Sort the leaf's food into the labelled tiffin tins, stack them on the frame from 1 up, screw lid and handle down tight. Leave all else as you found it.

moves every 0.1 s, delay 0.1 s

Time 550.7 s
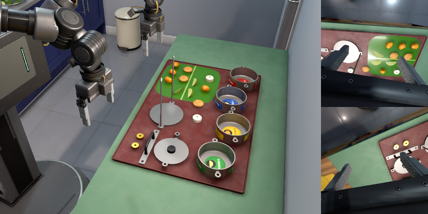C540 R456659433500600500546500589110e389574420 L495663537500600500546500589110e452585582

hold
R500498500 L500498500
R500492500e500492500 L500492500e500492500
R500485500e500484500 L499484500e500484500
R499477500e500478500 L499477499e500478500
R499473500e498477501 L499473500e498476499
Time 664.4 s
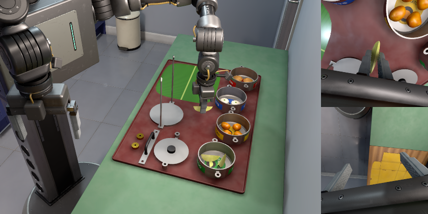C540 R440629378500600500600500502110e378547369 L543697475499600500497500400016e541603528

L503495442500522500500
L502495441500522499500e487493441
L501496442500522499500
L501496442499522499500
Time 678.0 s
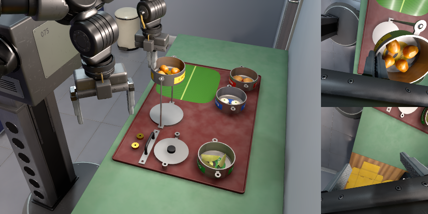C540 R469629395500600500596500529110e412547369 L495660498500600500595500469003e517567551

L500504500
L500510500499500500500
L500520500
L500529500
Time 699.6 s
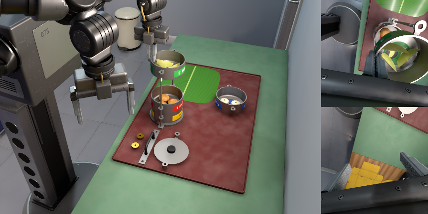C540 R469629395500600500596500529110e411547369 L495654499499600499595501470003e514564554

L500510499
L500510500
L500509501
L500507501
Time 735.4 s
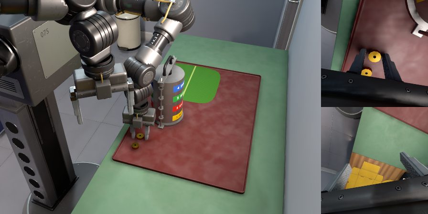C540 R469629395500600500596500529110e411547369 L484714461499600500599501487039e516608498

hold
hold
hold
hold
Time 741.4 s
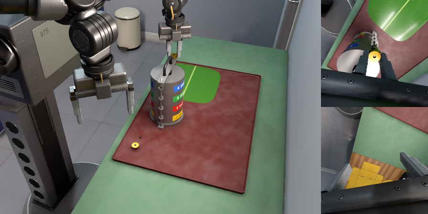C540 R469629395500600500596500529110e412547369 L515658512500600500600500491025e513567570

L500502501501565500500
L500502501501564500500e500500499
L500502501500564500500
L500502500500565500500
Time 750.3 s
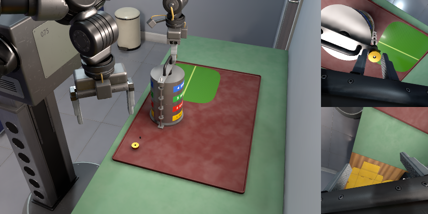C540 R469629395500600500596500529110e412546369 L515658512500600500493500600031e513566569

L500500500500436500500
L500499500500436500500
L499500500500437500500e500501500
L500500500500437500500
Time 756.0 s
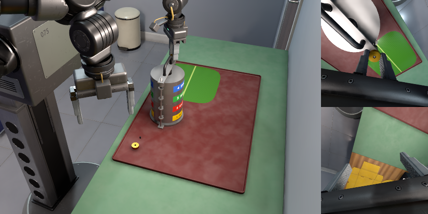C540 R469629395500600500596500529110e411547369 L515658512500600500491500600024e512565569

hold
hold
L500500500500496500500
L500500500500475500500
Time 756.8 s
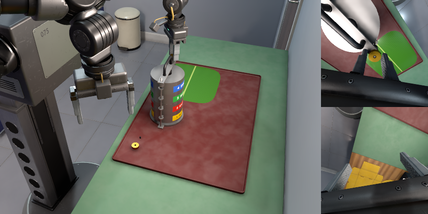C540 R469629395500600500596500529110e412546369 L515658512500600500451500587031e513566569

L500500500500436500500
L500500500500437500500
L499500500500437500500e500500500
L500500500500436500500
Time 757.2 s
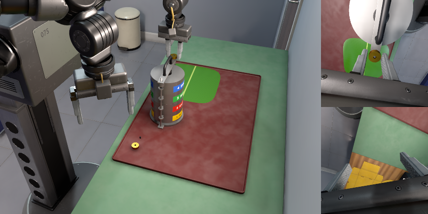C540 R469629395500600500596500529110e411547369 L515658512500600500401500515031e513566570

L500499500500436500500
L500500500500436500500e500500500
L500500500500437499500
L499500500500437499500
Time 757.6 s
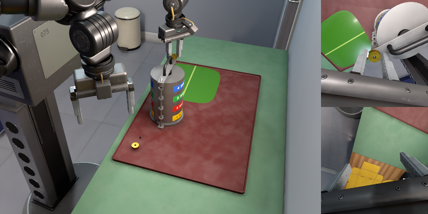C540 R469629395500600500596500529110e411547369 L515658512500600500427500432031e513566570

L499500500500437500500e500500500
L500500500500436500500
L500500500500436500500
L500500500500436500500e500500500
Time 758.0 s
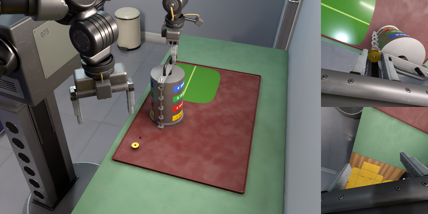C540 R469629395500600500596500529110e411547369 L515658512500600500507500400031e513567570

L500500501500437500500
L500499500500437500500
L500499500500437500500e501501500
L500500500500437500500
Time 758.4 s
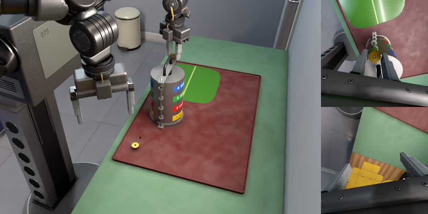C540 R469629395500600500596500529110e411547369 L515658512500600500582500443031e513567570

L500500500500437500500
L499501500500436500500e500500500
L500500500500437500500
L500500500500436500500
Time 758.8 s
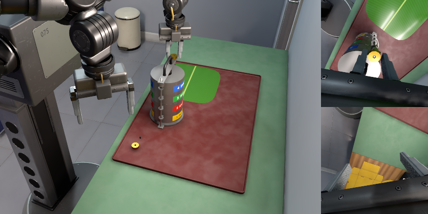C540 R469629395500600500596500529110e411547369 L515658512500600500596500529031e514567570

L500500500500441500500e500501501
L500500500500461500500
L500499500500485500469
hold
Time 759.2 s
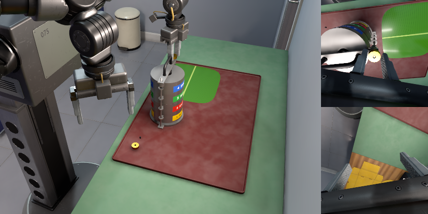C540 R469629395500600500596500529110e411547369 L515658512500600500557500582031e514568570

hold
hold
hold
hold
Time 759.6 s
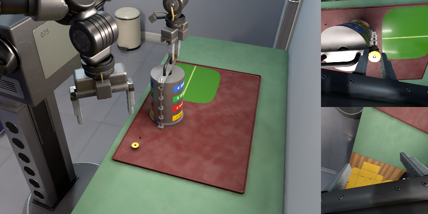C540 R469629395500600500596500529110e411547369 L515658512500600500556500583026e514568570

hold
hold
hold
hold
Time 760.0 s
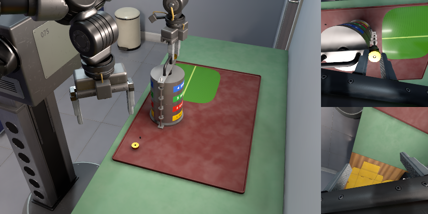C540 R469629395500600500596500529110e411547369 L515658512500600500557500583026e514568570

hold
hold
hold
hold
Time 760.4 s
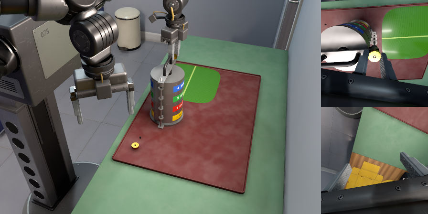C540 R469629395500600500596500529110e411547369 L515658512500600500557500582026e514568570

hold
hold
hold
L500500500500525500500
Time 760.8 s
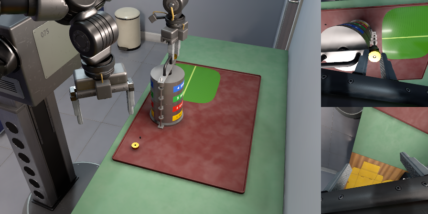C540 R469629395500600500596500529110e411547369 L515658512500600500557500582026e514568570

L500500500500549500500
L500500500500563500500e499498500
L500500500500563500500
L500500500500563500500
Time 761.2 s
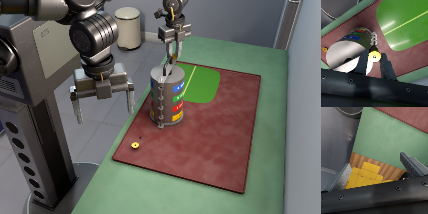C540 R469629395500600500596500529110e411547369 L515658512500600500595500530026e514568570

L500500500500564500500e499498500
L500500500500564500500
L500500500500564500500
L500500500500563500500e500499500
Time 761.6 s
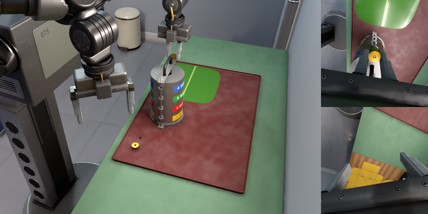C540 R469629395500600500596500529110e411547369 L515658512500600500583500444026e514568570

L500500500500562500500
L500500500500563500500e499498499
L500500500500564500500
L500500500501564500500e499498499
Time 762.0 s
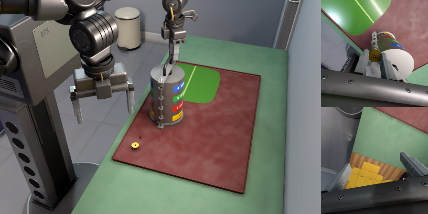C540 R469629395500600500596500529110e412547369 L515658512500600500509500400026e513567570

L500500500501564500500
L500500500500563500500e499498499
L500500500500564500500
L500500500500564500500e499498499
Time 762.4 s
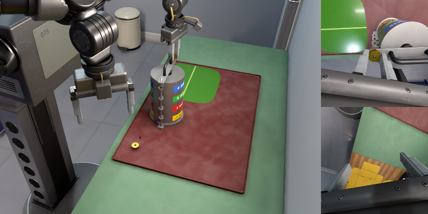C540 R469629395500600500596500529110e411546369 L515658512500600500428500431026e513566570

L500500500500564500500
L500500499500564500500
L500500499500563500500e499498499
L500500499500563500500
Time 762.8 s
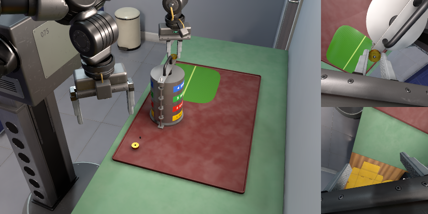C540 R469629395500600500596500529110e411547369 L515658512500600500401500514026e513566569

L500500499500564500500
L500500500500563500500e499499500
L500500500500563500500
L500500500500563500500
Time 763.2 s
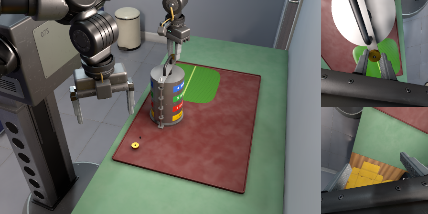C540 R469629395500600500596500529110e411547369 L515658512500600500449500586026e513566569

L500500500500559500500e499499499
L500500500500538500500
L499500500501515500500
hold
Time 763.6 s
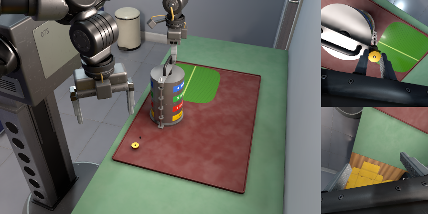C540 R469629395500600500596500529110e411547369 L515658512500600500513500599026e512565569

hold
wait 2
L500500500500500500510
L500500500500500500506
hold
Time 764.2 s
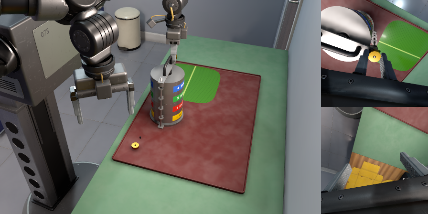C540 R469629395500600500596500529110e411547369 L515659512501600500514500599031e512565569

hold
L500498500
L500490500
L499479499500498500500
L497468495500487500500
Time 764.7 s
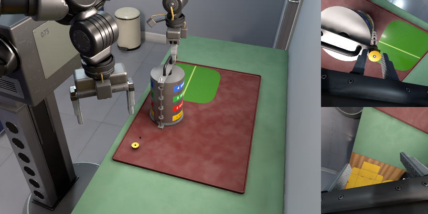C540 R469629395500600500596500529110e411547369 L515656512500600500514500599032e511563570

L493462489500475500508
L486466475500464500500
L480477463500458500500e492480467
L475490454500457501500e497485456
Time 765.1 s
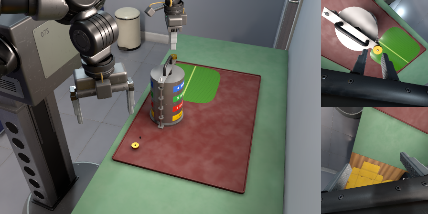C540 R469629395500600500596500529110e411547369 L511642505501600500476500597040e506555563

L473499450500458500500e500491450
L472510450500458500500e504500447
L473518452499457500500e505507446
L475526456499458500500e507513447
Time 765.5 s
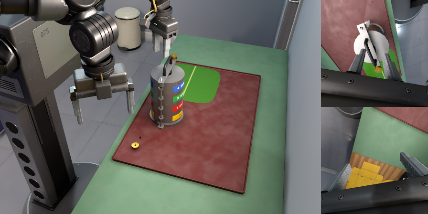C540 R469629395500600500596500529110e411547369 L500643485501600501426500567040e507554542

L477532458499458500500e507519446
L479537461499459500500e506524447
L480540464499460500500e505528450
L481544466499459500500e504533451
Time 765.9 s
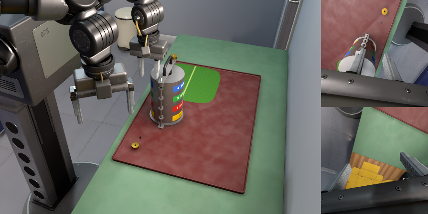C540 R469629395500600500596500529110e412547369 L491657468500600500401500515040e509563520

L482545469500460500500
L484547472500460500500
L486550475499459500500
L489553479499459500500
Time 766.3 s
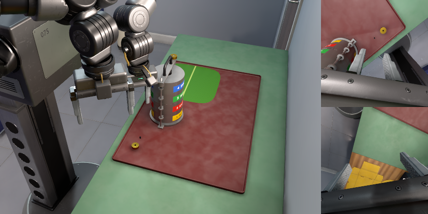C540 R469629395500600500596500529110e411547369 L484676456500600501409500459040e510579501

L491552484499460500500
L494548489500465500500
L497540494500472499500e500533486
L499528498500482499500
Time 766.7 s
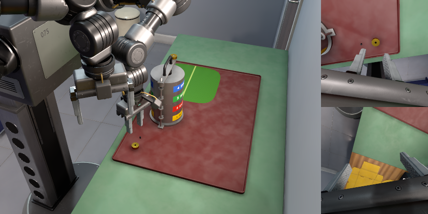C540 R469629395500600500596500529110e411547369 L480696450499600501442500419040e510597492

L499517500499490499500
L500508500499496500500
hold
hold
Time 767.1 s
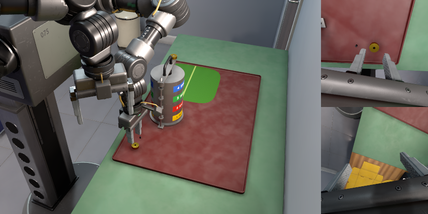C540 R469629395500600500596500529110e411547369 L480703449500600500453500412040e511601492

hold
L500507500500495500500
L500515501501490500500
L500522501501488500500
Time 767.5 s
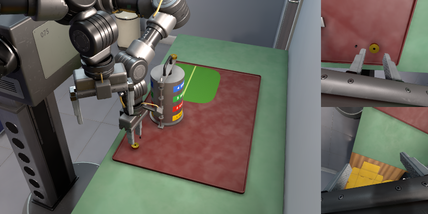C540 R469629395500600500596500529110e411547369 L480706449500600500459500409040e511604491

L500522500500489500500
L499519500500493500500
L499513501
L500507500
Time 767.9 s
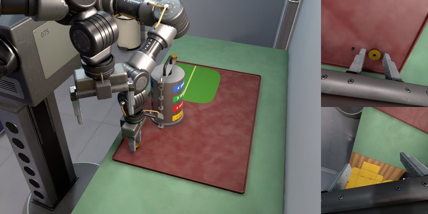C540 R469629395500600500596500529110e411547369 L480713450500600501469501405040e511611490

L500502500
hold
L500499500500500500461
hold
hold
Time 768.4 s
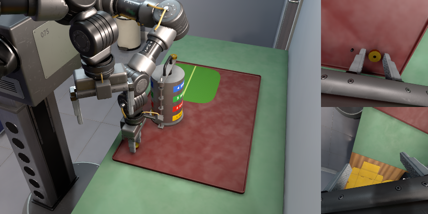C540 R469629395500600500596500529110e411547369 L480714449500600501469501405033e511611490

hold
hold
hold
L500491500
L500480500500497500500
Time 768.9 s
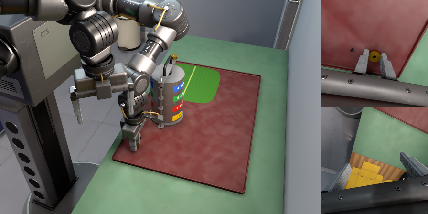C540 R469629395500600500596500529110e411547369 L480714449500600501469501405026e511610490

L500466501500484499500
L501455503500470499500e503469510
L503448504500460500500e504466514
L504447505500456500500e504465517
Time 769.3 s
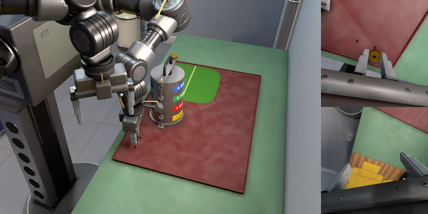C540 R469629395500600500596500529110e411546369 L481698450500600500496500400026e512599494

L506448508500455500500e502462519
L509448510500454500500e499455522
L512449514500453500500e500458527
L513452517500453500500e501464531
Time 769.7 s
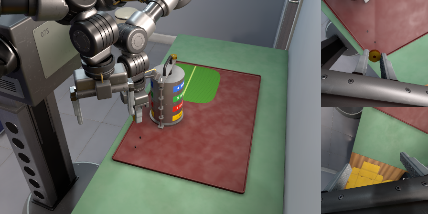C540 R469629395500600500596500529110e412547369 L484677453501600500557499418026e512582503

L517454521500453500500e499461536
L521457524500455501500e499465539
L524460527500456501500e501472542
L525463529500456500500e496471542
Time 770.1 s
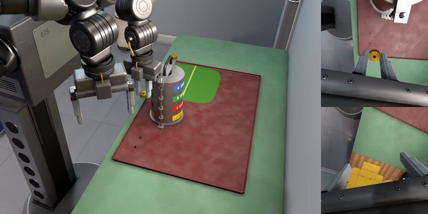C540 R469629395500600500596500529110e411547369 L491658462500600499595499470026e513568519

L525466529500455500500e494473541
L523471527500457500500e497482537
L517482521500464500500e500493526
L512493514501473500500
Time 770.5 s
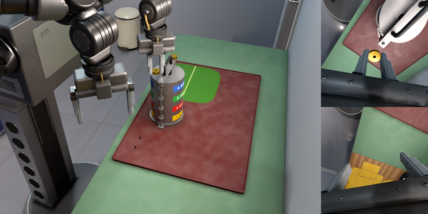C540 R469629395500600500596500529110e411547369 L501645474501600499595500530026e512560535

L506501506501485500500
L502505501500494500500
L500505500
hold
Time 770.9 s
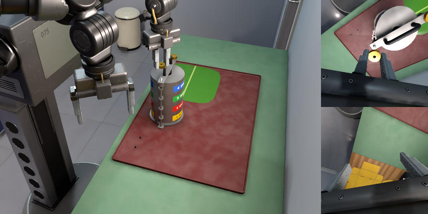C540 R469629395500600500596500529110e411547369 L503646476501600500587500549026e512562536

hold
hold
hold
L500505499500495500500
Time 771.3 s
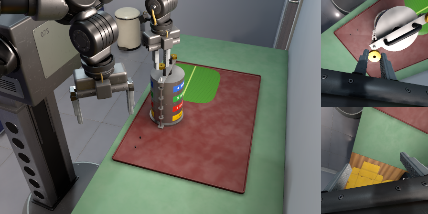C540 R469629395500600500596500529110e411547369 L503646476501600499588500548026e513562536

L500509499500489501500
L500513500501485501500
L500514500501485500500
L500513500500489500500
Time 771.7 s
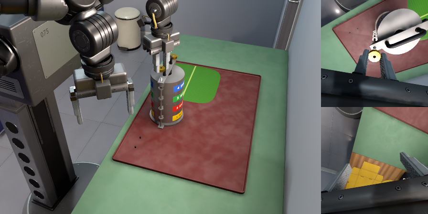C540 R469629395500600500596500529110e411547369 L503650476500600500579500561026e515565534

L499511500500494500500
L500510500
L500510500500499500500
L500509500
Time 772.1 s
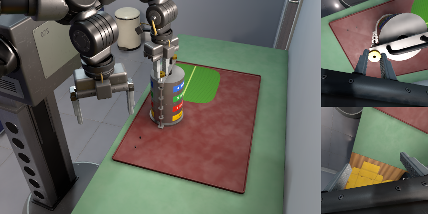C540 R469629395500600500596500529110e411547369 L503655476500600500574500567026e516568533

L500509500
hold
hold
L499501500
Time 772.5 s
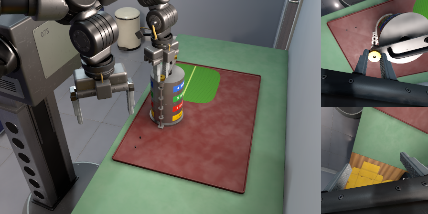C540 R469629395500600500596500529110e411547369 L503657476500600500574500568026e517570533

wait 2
L500501500500525500500e498496500
L500501500500550500500
L500501500500563500500
L500501500500563500500e497495500
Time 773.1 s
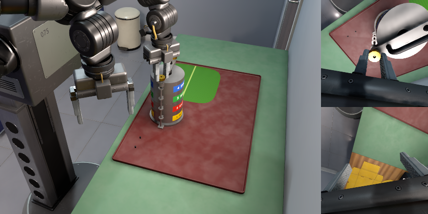C540 R469629395500600500596500529110e411547369 L503657476500600500596500530026e516569533

L500501500500563500500
L500501500500563500500e496494499
L500501500500564501500
L499501500500564501500
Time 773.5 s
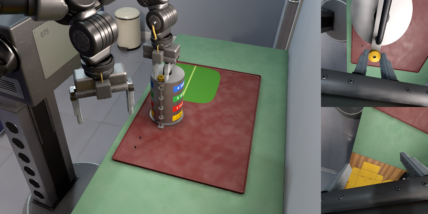C540 R469629395500600500596500529110e411547369 L503657476500600500583500445026e515566533

L499501500500565501500e497494499
L499501500500564500500
L499501500500564500500
L499501500500563501500e496495499
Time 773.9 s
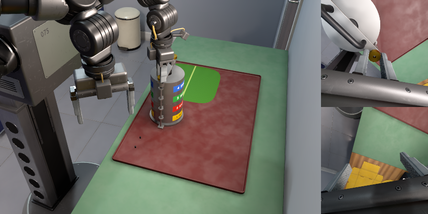C540 R469629395500600500596500529110e412546369 L503657476500600500508500400026e514564532

L499501500500564501500
L499501500500563500500
L499501500500564500500e496494499
L499501500500564501500
